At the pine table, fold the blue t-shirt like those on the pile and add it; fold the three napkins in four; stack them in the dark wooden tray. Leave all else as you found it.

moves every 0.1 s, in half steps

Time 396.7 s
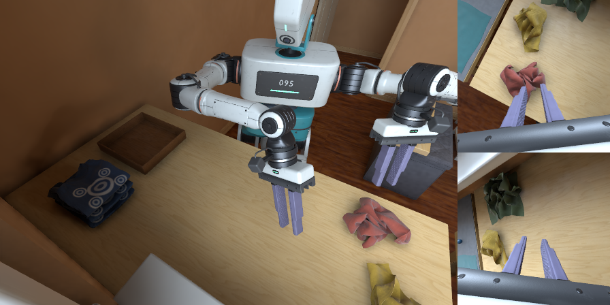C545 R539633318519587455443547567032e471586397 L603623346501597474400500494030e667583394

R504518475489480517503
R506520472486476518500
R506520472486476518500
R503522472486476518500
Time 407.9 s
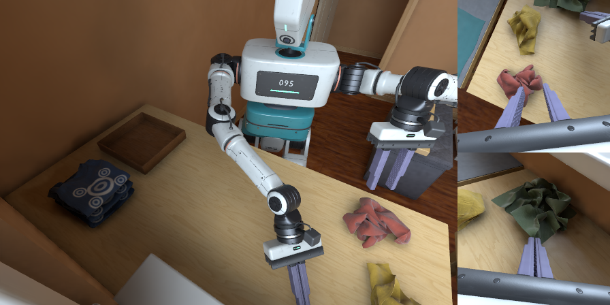C545 R545662283519571432404500473002e494606392 L600624343500597474400500500041e664583392

R468488556510500503500 L475508480498512499500
R466496559511500501500 L475506480498510499500
R466496559511500501500 L476506481497510501500
R465498556510500503500 L478508482497510501500
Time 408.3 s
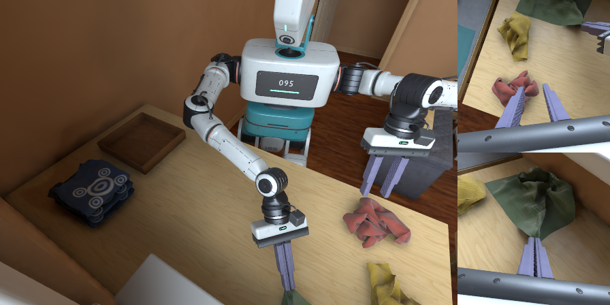C545 R537661295517576437404500474002e478600394 L594626338498596473400500509041e661583389

R465498556508500502500 L478508482497510501500
R464498558508502502500 L478508482497508501500
R464500558510502503500 L480508482497508501500
R465500556510500503500 L478508482498510499500
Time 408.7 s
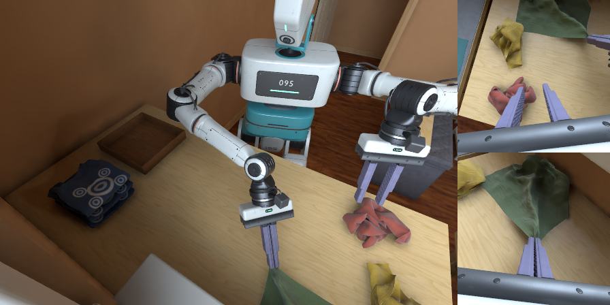C545 R529660308515580441403499475002e466596398 L590628334496596472401500516041e658584386

R465500556509500500500 L476508481498510499500
R465500556509500500500 L475510482497510501500
R466500555510502503500 L475510482499510502500
R465502554510502503500 L472510480499510502500
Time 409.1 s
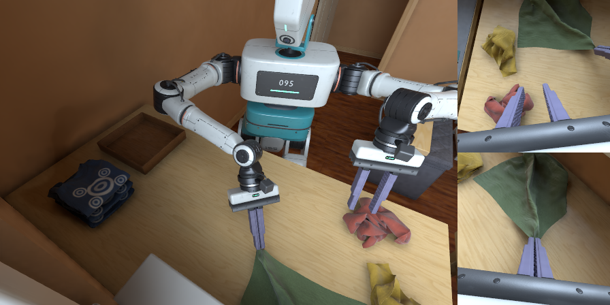C545 R521660320513583446403500475002e456593403 L584630330493596472403500523041e654584383

R464502555508502502500 L470510480497510501500
R463500557508502502500 L470512480496510500500
R464500555508502502500 L470512480497512501500
R465502554510502503500 L470512480496512503500
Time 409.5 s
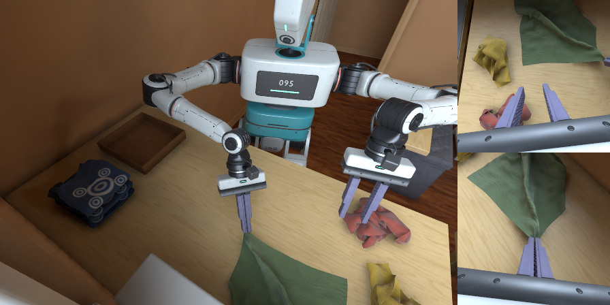C545 R513660333511586451403500477002e446592410 L577632325490595471405500532041e649585380

R465500554509504500500 L467512480496510503500
R462500554509504500500 L466514479497510501500
R463502553508502502500 L466514479497512501500
R468502547508502502500 L471512482497510501500
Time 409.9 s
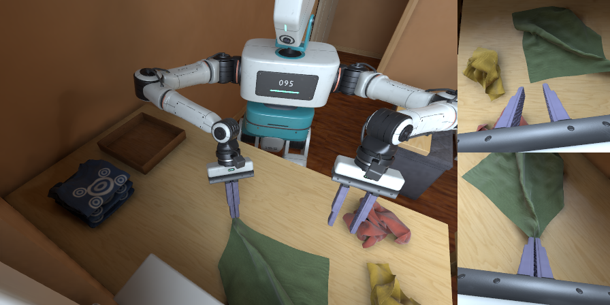C545 R504660344510589456402500479002e438591417 L570635320487594470408500539041e644587377

R476500537506502501500 L476510485497506501500
R481500526505502503500 L482508491497506501500
R486500518 L488504493
R494500511 L493502496
